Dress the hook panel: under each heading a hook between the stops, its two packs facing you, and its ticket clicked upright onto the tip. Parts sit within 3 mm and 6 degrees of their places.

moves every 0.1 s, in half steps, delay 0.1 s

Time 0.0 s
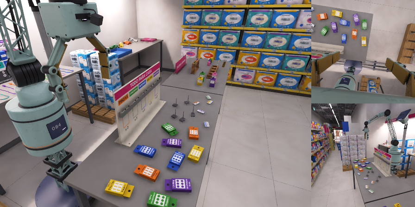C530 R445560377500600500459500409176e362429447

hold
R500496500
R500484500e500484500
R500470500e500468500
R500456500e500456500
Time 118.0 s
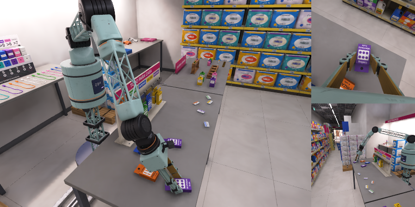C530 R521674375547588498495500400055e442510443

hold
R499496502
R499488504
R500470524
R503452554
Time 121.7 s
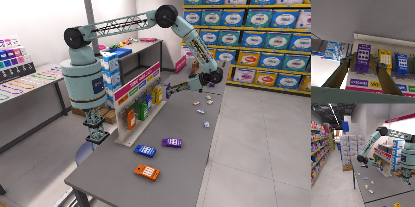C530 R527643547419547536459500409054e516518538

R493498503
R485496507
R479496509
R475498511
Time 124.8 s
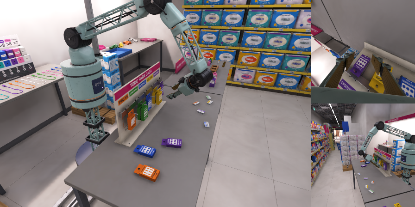C530 R529645540460560569453552428074e502499515

R537516415511534434500
R531514406501534434500
R524514399490534439500
R517514391479530443500
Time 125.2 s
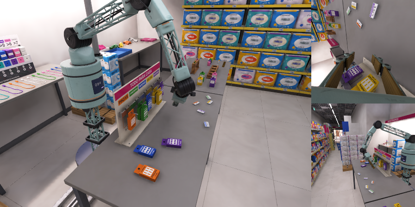C530 R537649522505562578468575442074e487494493

R511512387470528449500
R502510381460524456500
R496508379454520464500
R490506377450516474500
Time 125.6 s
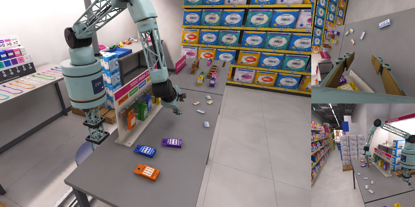C530 R539651496544570557485568428074e470483478

R486504373448512480500
R479502376445508487500
R474502375445506494500
R470504377444504502500
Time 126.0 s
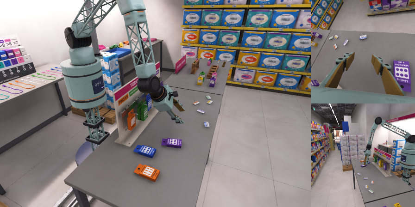C530 R535652469555579527487541410074e461474475

R468504381445502507500
R469504396449498512500
R472506416457496516500
R482508447471498513500
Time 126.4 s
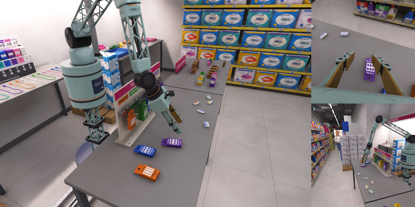C530 R529653448551586501488509401074e458469476

R490508473483500510500
R495506489
R500502497495500504500
hold
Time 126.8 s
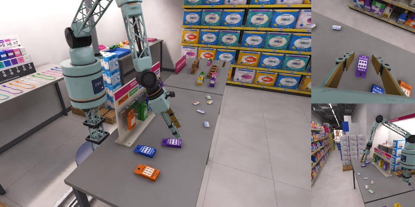C530 R527654444547588495489501401074e459469478

hold
R502520497499504502500
R503540492499508502500
R503564492499510502500
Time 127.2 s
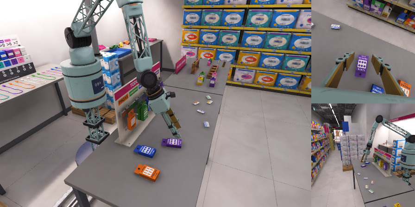C530 R527656444546588494487500401074e460470478

R502574494499508502500
R501568496
R501554498498502499500
R500532500
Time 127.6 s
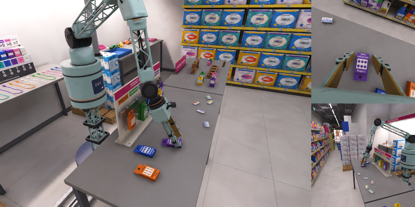C530 R528672443545589492483500401074e466483474

R500516500
R501506498
hold
hold
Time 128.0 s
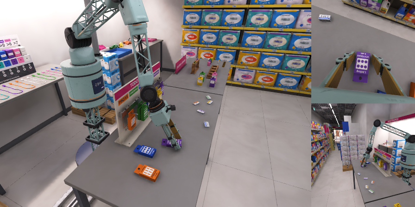C530 R528674443546588491482500402074e467485473

R500500500500500500479
hold
hold
hold
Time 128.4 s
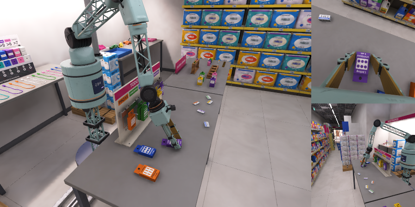C530 R528674443546588491482500402059e467485473

hold
hold
R500496500
R499486502
R506464512504502495500
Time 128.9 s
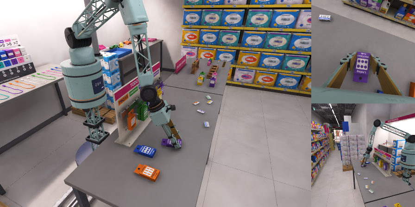C530 R528673443546588491482500402054e466485473

R517436527513506485500
R526428543525508479500
R529442558536506477500
R533458571545504478500
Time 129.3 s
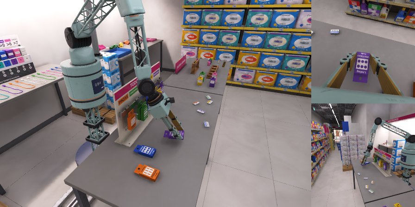C530 R533660451556583501478516404054e462477474

R533468581550502482500
R529474586555500486500
R527482589559494491500
R524486589560490496500
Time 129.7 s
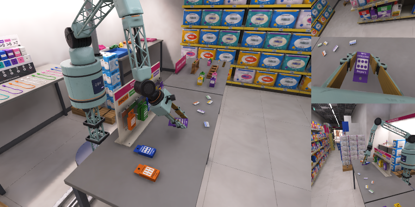C530 R539654466563574524478546414054e461478472

R521488594558486505500
R517492599557480514500
R515496602554474522500
R509498603549470531500
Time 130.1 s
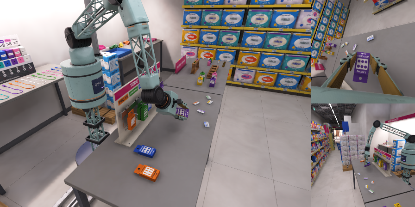C530 R543652486554562556481575436054e465488470

R506500604541466539500
R502500603530464547500
R496502601518462553500
R491504597508460557500
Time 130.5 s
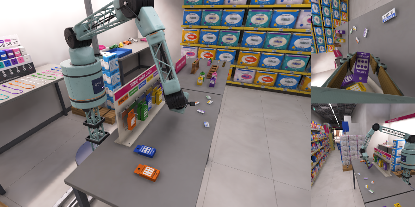C530 R544651507520556580469581450054e479501477

R490504592499462559500
R487506587489464559500
R480504582482464559500
R475504578475464558500
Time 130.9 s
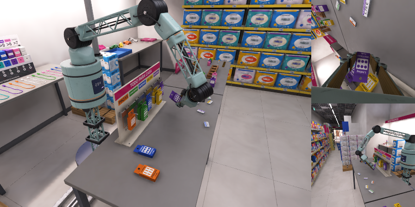C530 R541652527469558575451558435054e500513501

R472504573469466559500
R467502570465468556500
R463504562462470552500
R460502552463474547500
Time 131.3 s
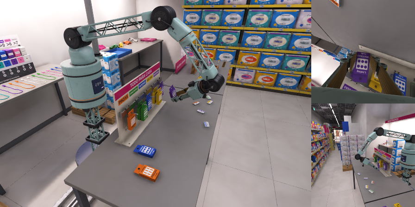C530 R535652540436555554451525416054e511520520

R463502537471480536500
R474502523485488521500
R483502510
hold
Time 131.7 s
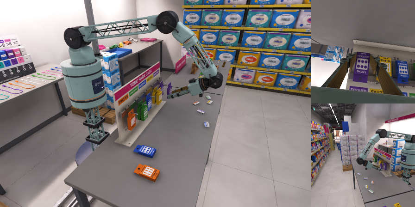C530 R528652547420548536459499409054e517526537

R497500500502500501500
hold
R500500500
R497498500
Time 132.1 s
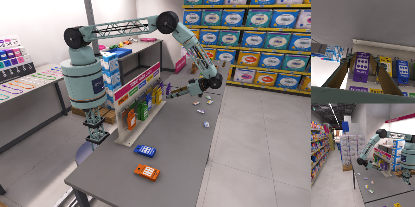C530 R528652547419547536459500409054e518527537

R489498505502500501500
R481498509
R477498511
R473498513500498500500
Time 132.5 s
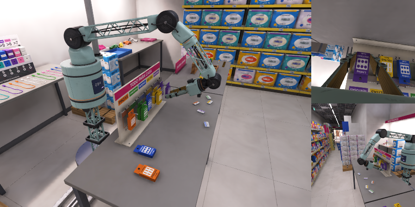C530 R524652549419546537459500409054e517524538

R472500514
R476500512
R485502507
R494502501
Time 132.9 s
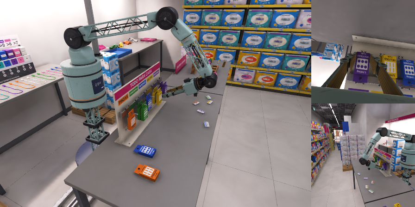C530 R520652551419546536460500409054e517521539

hold
R498500499
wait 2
R500500500500500500519
hold
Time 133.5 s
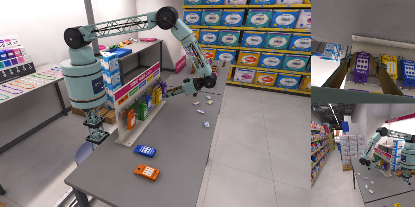C530 R519652551419546536460500409054e517521539

hold
hold
hold
hold
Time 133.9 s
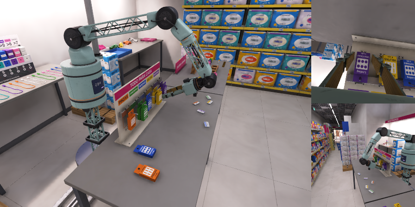C530 R519652551419546536460500409074e517521539

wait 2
R508496496500500497500
R516490485499502494500
R524482453499508492500
R527480418498512486500
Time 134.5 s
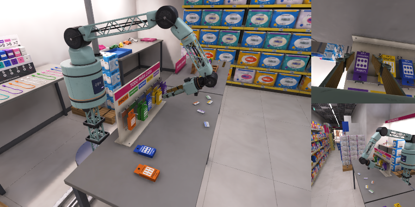C530 R521651549420548536459501409074e516519538

R518484390500516476500
R499488378505516466500
R483494374504516461500
R476496374501514458500
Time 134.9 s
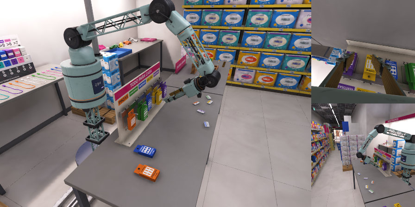C530 R523648526435561546450511414074e509511521

R467498375498512459500
R463498377494510461500
R460498377491508461500
R456498377485506462500
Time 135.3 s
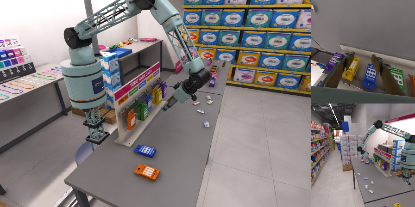C530 R516648496462578550448527419074e487490495

R453500377483506463500
R449500379480504466500
R446498380478502469500
R446498380475502470500
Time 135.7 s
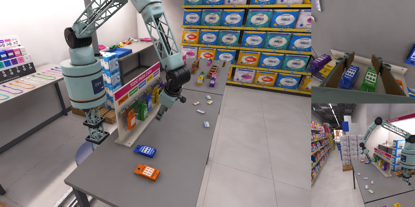C530 R506648474483588544451531418074e472479484

R444500380471500472500
R441504381469498475500
R440506382468496479500
R439510387466496483500
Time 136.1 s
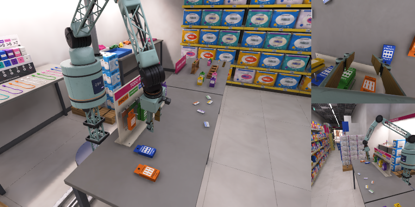C530 R494649448502596527457525413074e454468474

R447516402468494487500
R456520424473494490500
R474522454482498497500
R490520480
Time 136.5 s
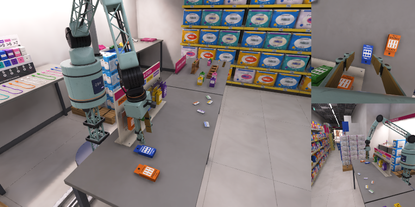C530 R483653428512599509462513408074e441465466

hold
R503506502
hold
hold
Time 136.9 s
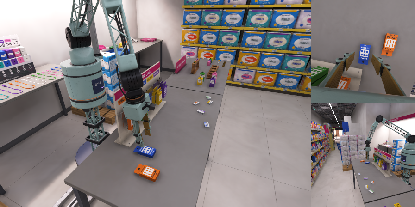C530 R483654428511599507461511408074e442466466

R502520501
R500540500
R501564498
R500572500
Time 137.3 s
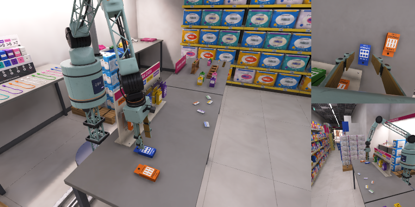C530 R483660428511599507461511408074e443468465

R500566503499500502500
R500552500
R500532500
R498516499
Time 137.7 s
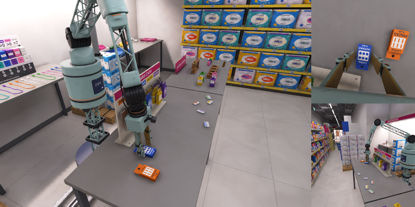C530 R483672428510599507461510408074e447479460

R500506500
hold
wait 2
R500500500500500500479
hold
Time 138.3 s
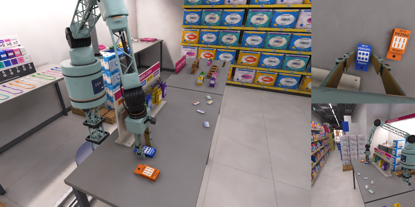C530 R483674428510599507461510408074e448481460

hold
hold
hold
hold
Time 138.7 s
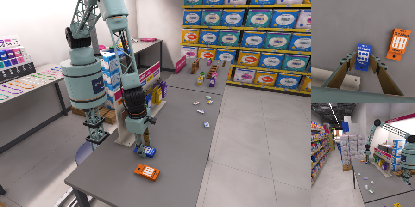C530 R483674428510599507461510408055e448481460

R500498500
R502490501
R504480505502500501500
R510464520506500509500
R517452532509498519500
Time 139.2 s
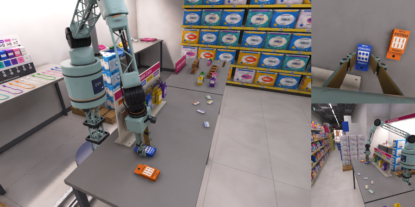C530 R483672428510599507461510408055e448480461

R528446550512498531500
R539446573517498542500
R550450588518498550500
R552456595518498553500
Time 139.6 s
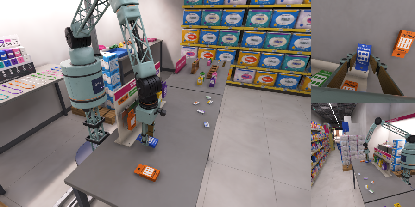C530 R490660441487598517460511409055e462477474

R552462599518498553500
R552466602520498554500
R550468605520496554500
R549472607520496554500
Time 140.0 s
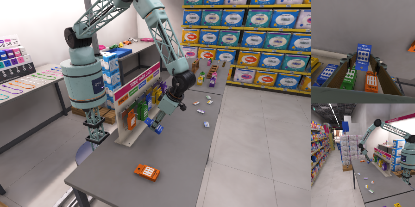C530 R499652459457586526458507410055e478488484

R543474608522498555500
R537476609522498555500
R525480602522498555500
R506482594520498554500
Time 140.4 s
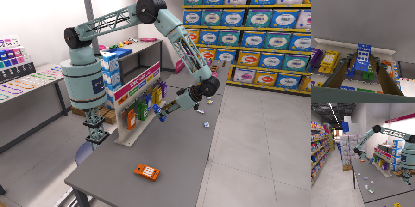C530 R509646480429561534459503409055e497512496

R492488569517500542500
R486494539511500525500
R485498517506502512500
hold
